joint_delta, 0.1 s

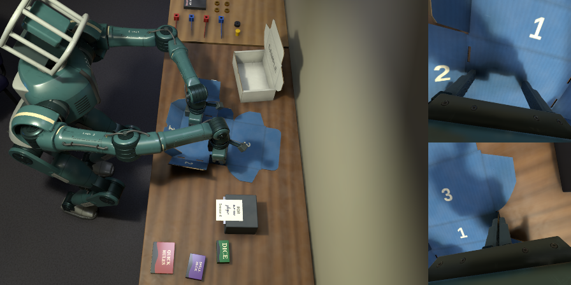R joints 99 5 -109 36 -74 80 -152, 656 -103 44, 14 0 -99, 3 -100 0, 2. L joints 90 15 -89 74 -90 91 -120, 528 44 15, 1 0 -100, 2 -100 0, 100. Torso joints 189. Base. Camera 679 -853 1374, -4 52 -85, 98 18 6

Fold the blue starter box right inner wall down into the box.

R505498480500512491504499 L486501493499494485496501 B500500500
